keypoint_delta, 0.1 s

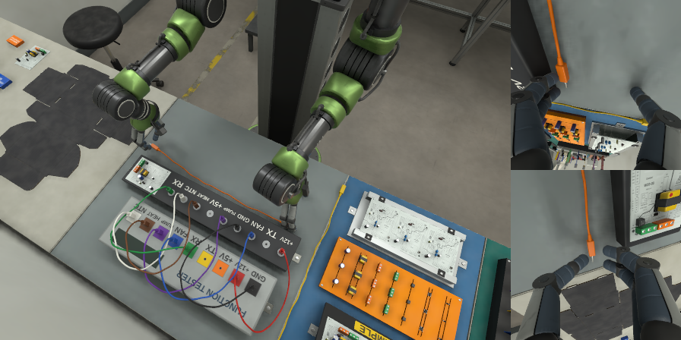R -347 748 453, -20 97 -12, -57 -21 -80, 20, tips 0 -19 146, 12 18 147, -12 18 146. L 119 773 228, 22 94 -24, 46 12 88, 104, tips 0 60 145, 12 -60 147, -12 -60 147. Base. Camera 796, -1 91 42, 100 1 0

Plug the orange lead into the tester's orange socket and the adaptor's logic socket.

R500500500503501503498499496t500500500i500500500m500500500 L506505509492500490502500507t500492500i500508500m500508500 B500500500
